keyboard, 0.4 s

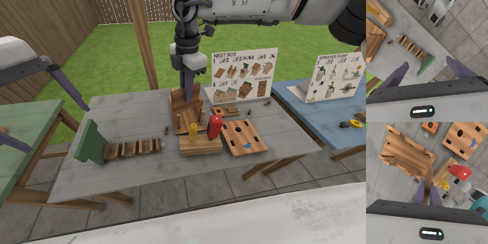R 12 307 367, 0 100 -1, 53 -1 -85, 14. L -307 237 181, 0 100 0, -50 0 -87, 128. Base. Head -9 52. Camera 565, 0 78 62, 100 0 0

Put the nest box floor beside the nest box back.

R> d8 f13 w17 e8 x14
